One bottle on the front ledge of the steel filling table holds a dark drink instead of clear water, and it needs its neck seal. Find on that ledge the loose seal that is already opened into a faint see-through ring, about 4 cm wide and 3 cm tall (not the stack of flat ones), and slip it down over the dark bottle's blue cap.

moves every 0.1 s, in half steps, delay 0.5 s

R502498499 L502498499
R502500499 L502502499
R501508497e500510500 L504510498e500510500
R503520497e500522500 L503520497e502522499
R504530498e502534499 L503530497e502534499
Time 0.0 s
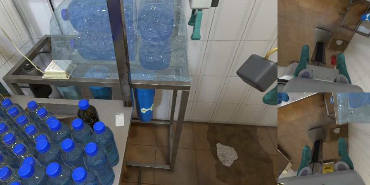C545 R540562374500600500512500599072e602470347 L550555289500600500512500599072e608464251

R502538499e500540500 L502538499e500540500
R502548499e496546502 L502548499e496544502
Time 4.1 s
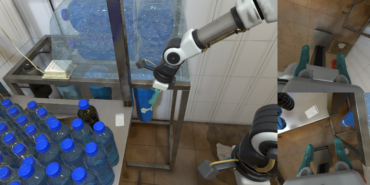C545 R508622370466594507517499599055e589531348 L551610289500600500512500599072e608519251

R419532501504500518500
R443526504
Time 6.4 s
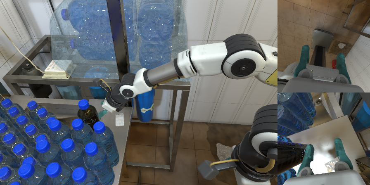C545 R458638368436576514520500598055e563566347 L551610289500600500512500599072e608519251

hold
R502502499
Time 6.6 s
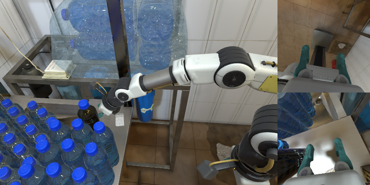C545 R454643369436576513520500598055e560574347 L550610289500600500512500599072e608519251

hold
R502498499500500500478
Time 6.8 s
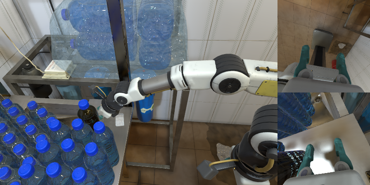C545 R453647369436576513520500598055e560580347 L550610289500600500512500599072e608519251

R502496499
hold
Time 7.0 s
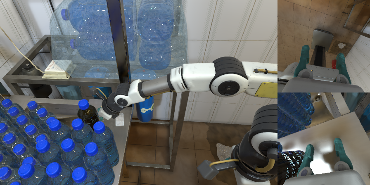C545 R453648369436575514520500598055e559582347 L551610289500600500512500599072e608519251

R504496498
hold
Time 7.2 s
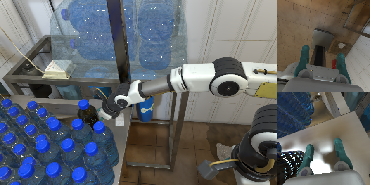C545 R453649369436575514520500598055e559582347 L551610289500600500512500599072e608519251

hold
hold
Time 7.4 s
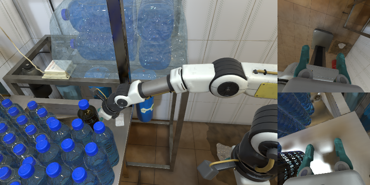C545 R453649369436575513520500598055e559583347 L551610289500600500512500599072e608519251

hold
hold
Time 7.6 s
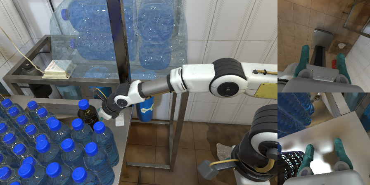C545 R453649369436575513520500598053e559583347 L551610289500600500512500599072e608519251

hold
R504480498
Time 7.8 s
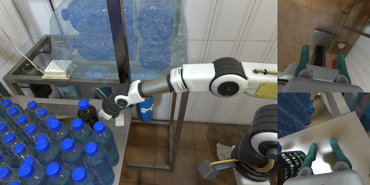C545 R453649369436575513520500598034e559582347 L551610289500600500512500599072e608519251

R504458498
R504430498
R506410499
R506396499
R506388499
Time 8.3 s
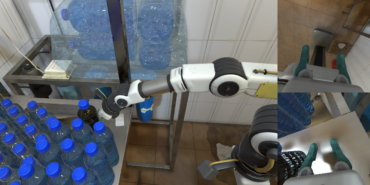C545 R453648369436575513520500598034e559583347 L551610289500600500512500599072e608519251

R506384499
R506384499
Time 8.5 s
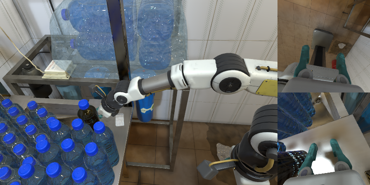C545 R453643369436575514520500598034e560579347 L550610289500600500512500599072e608519251

R505382496
R508386488
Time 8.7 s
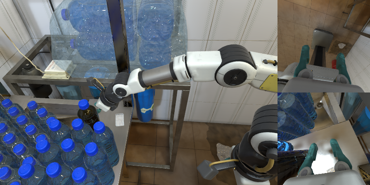C545 R454634369435575514520500598034e561573347 L551610289501600500512500599072e608519251

R510400463
R513420435
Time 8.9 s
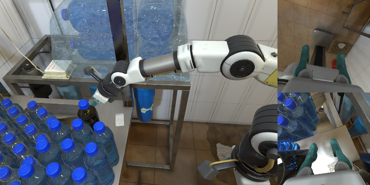C545 R454622369435575514520500598034e562566347 L551610289501600500512500599072e608519251

R513452416
R513478411
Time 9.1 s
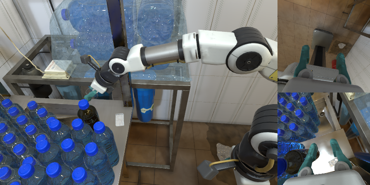C545 R454611369435575514520500598034e564561347 L551610289501600500512500599072e608519251

R512494423
R509500441
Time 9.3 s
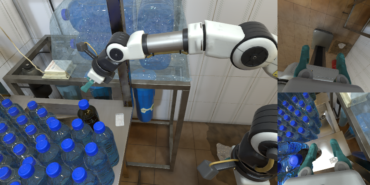C545 R455599367435575514520500598034e566558346 L551610289501600500512500599072e608519251

R500506471
R492508492
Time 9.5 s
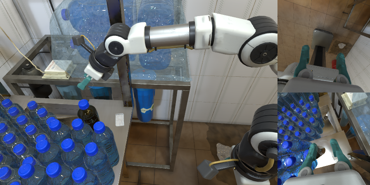C545 R456592360435575514520500598034e567554343 L551610289501600500512500599072e608519251

R491506504
R495504504
